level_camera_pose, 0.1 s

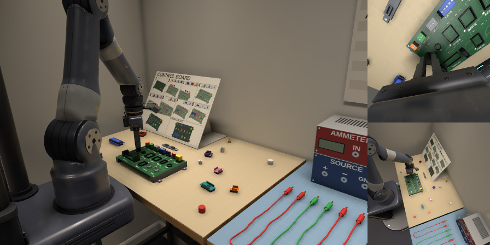R -197 414 1000, 0 100 0, 23 0 -97, 16. Base. Camera 1315, -1 32 95, 100 4 0
R451603500500600500523500403016 B500500500

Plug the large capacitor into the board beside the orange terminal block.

R451604500500600500523500403000
